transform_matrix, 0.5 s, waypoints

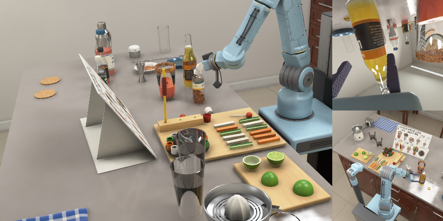R 468 -99 113, 59 -71 -38, 77 63 0, 71. Base. Camera 930 1490 714, -18 -89 -43, -97 23 -8
matrix: -0.239 0.774 0.587 0.468 0.297 0.634 -0.714 -0.099 -0.924 0.004 -0.381 0.113; gripper: 0.071
base: 0.000 0.000 0.000

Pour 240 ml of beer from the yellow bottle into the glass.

matrix: -0.239 0.774 0.587 0.503 0.298 0.634 -0.714 -0.145 -0.924 0.004 -0.382 0.098; gripper: 0.062
